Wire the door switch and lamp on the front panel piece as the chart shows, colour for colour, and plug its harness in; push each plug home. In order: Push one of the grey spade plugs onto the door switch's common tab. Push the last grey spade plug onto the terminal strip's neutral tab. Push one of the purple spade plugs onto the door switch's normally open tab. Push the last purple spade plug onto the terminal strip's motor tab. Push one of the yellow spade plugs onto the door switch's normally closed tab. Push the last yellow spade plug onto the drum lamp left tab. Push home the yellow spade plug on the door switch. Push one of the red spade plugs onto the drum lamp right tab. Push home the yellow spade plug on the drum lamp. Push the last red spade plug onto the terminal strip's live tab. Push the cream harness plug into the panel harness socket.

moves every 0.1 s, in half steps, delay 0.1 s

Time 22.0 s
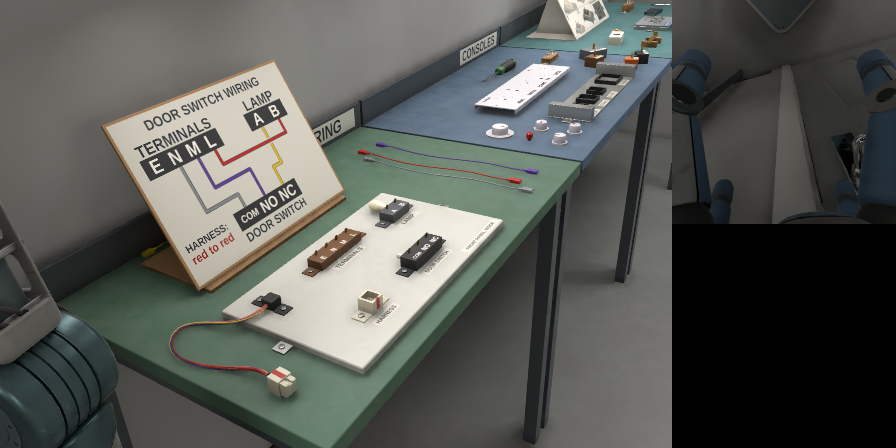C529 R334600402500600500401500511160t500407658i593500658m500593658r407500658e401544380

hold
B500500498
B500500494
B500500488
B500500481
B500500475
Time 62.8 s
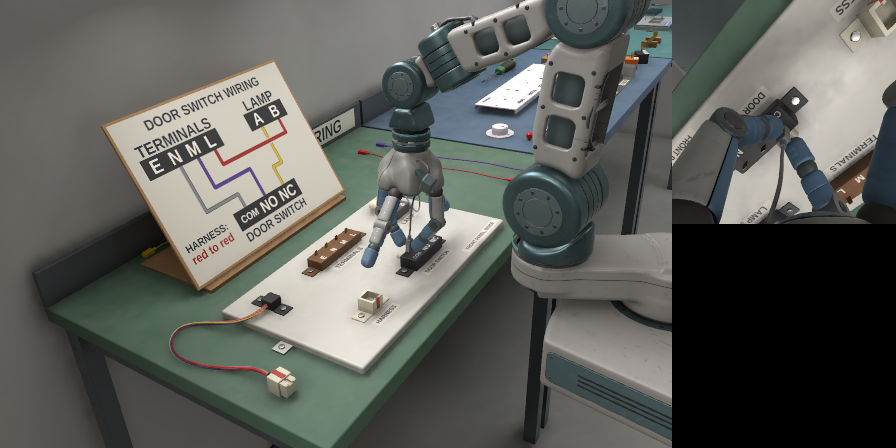C529 R517638485497600496419500559008t500487658i624500638m500514658r376500638e571543448

R500486500508500493500t500506500m500495500
Rt500502499m500497499
R500498500t500502498i498500502m500497497r502500502
Ri497500503r503500503
Rt500504499m500495498r504500503
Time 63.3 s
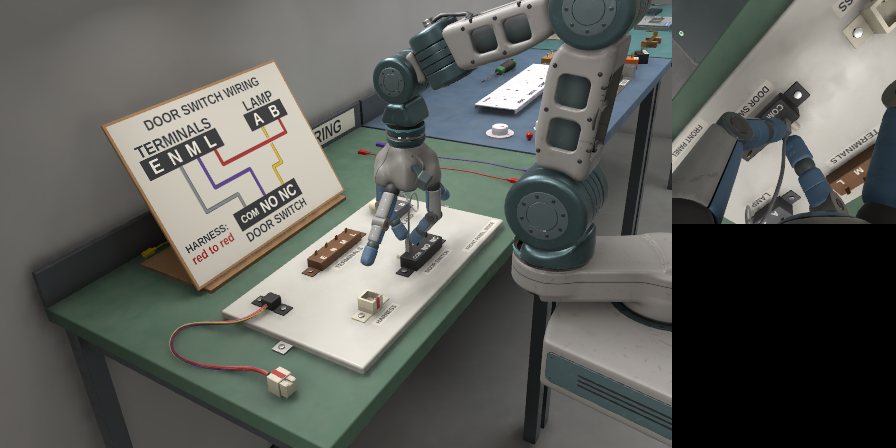C529 R517636485500600500419500559003t500490657i623500639m500512657r377500639e571543447

Ri497500502
Rt500503499i498500502r502500502
Ri498500502r504500503
Rt500505498i496500503m500493497
Rt500510495i497500502m500485492r504500503
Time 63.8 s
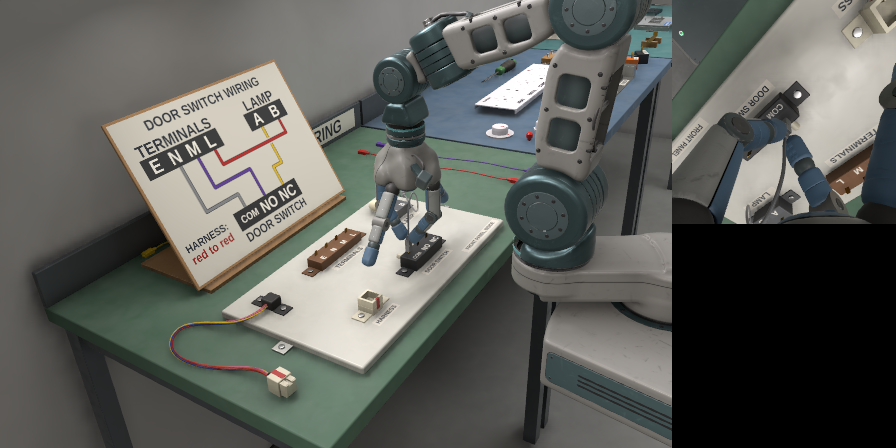C529 R517636486500600500419500559002t500490658i620500642m500512658r382500643e571543447

Rt500516490i496500503m500476485r507500505
R501500497t500519488i493500505m500472481r507500505
Ri493500505r507500505
Rt500516491i493500505m500476485r507500505
R500498500t500510494i493500505m500484491r507500504
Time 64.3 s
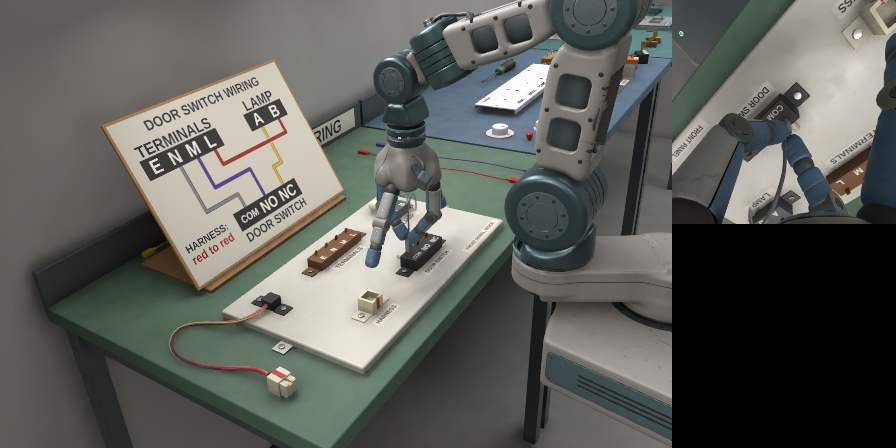C529 R517636485500600500419500559000t500492657i611500648m500510657r390500649e571543447

Rt500508496i493500504m500487493r507500504
Ri493500504r506500503
Ri496500502r506500503
Rt500509495i495500502r506500503
R500500500
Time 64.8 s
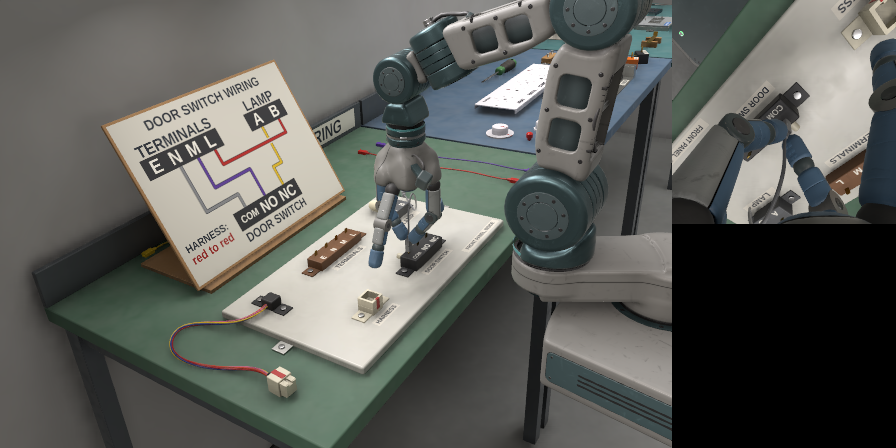C529 R517636485500600500419500559001t500491658i603500653m500511658r399500654e571543447

R500506500i496500502
R500510500
Rt500510495i498500501m500485492
Rt500511494m500482490
R502508499t500513493m500480488
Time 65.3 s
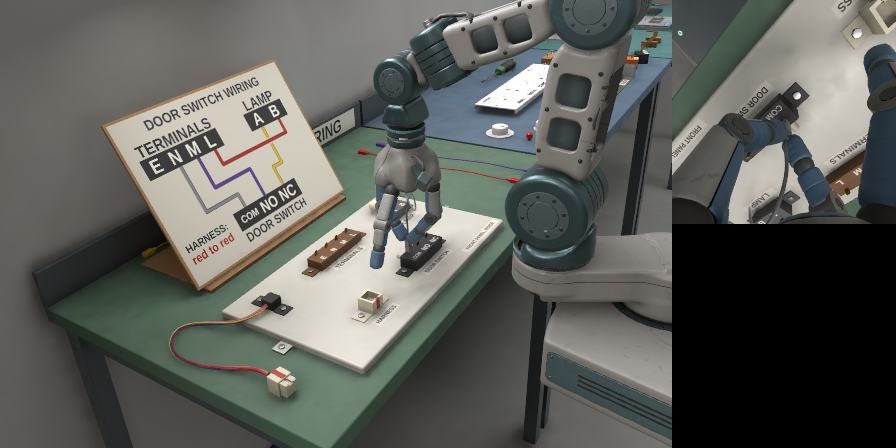C529 R517636485500600500419500559000t500492657i598500656m500511658r403500656e571543447

Rt500515492m500477486
Rt500517490m500474483
R502512499t500518489m500473482
R502514499
R503514498t500517489
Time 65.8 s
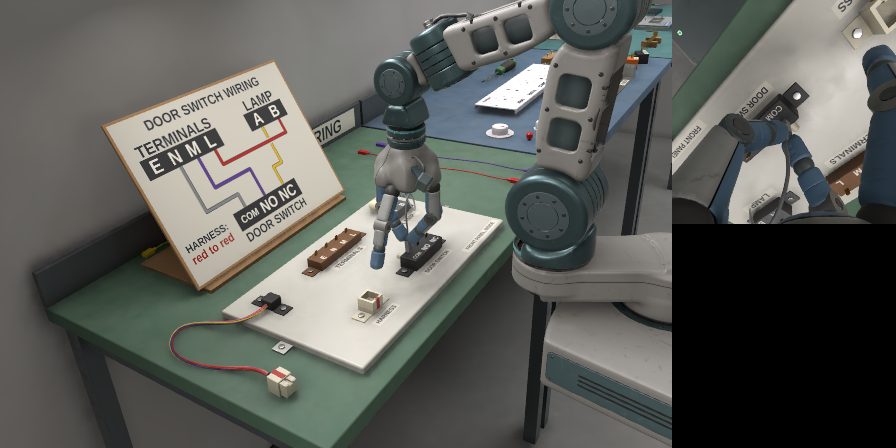C529 R517636485499600500419500559000t500492657i597500656m500511658r403500656e571543447

hold
hold
R503516498
R503520498
hold
R505518497
